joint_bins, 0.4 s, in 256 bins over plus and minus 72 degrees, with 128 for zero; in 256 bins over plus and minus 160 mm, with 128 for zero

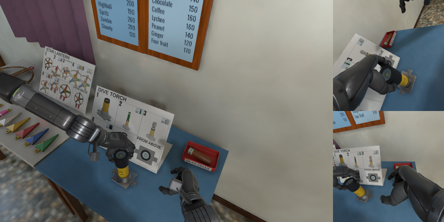R joints 35 64 -20 132 68 -58 72, 440 -172 231, 6 70 -71, 100 -8 0, 36, tips 15 11 124, 15 82 126, 7 43 74, -10 40 66, -21 40 59. L joints 124 32 -123 119 67 -40 63, 460 49 164, 0 1 -100, -80 60 0, 50, tips 16 -14 124, 24 -79 125, 6 -80 125, -10 -43 56, -22 -42 51. Torso joints 221. Base. Camera 149 -278 819, 67 32 -67, 49 -87 7

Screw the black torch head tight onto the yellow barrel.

129 128 128 128 128 128 128 96 128 128 128 128 128 128 128 128 128 128 128 128 128 128 128 117 136 139 115 181 133 33 94 127 128 128 128 128 128 128 128 128 128 128 128 128 128 128 127 128 128 128
